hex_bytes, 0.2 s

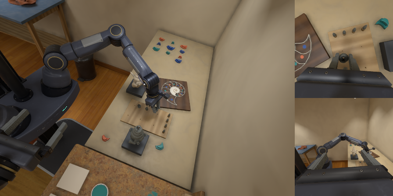R -238 434 216, 27 7 96, 96 2 -27, 110. L 168 802 525, 30 94 -15, -61 6 -79, 30. Base. Camera 875, 11 79 60, 99 -14 0

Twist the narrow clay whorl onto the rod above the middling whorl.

8008008008008008000008CE94F63D8D37DC58EC4E800800800
